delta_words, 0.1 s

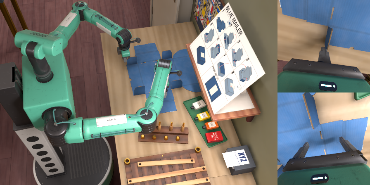R 123 1482 1053, 0 100 0, 19 0 -98, 109. L -101 1462 1258, 0 100 0, 21 0 -98, 0. Base. Camera 2373, -1 82 57, 100 1 0

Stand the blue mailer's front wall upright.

R left 1 away 2 tipaway 0 open 1 L left 1 away 1 tipaway 0 B500500500
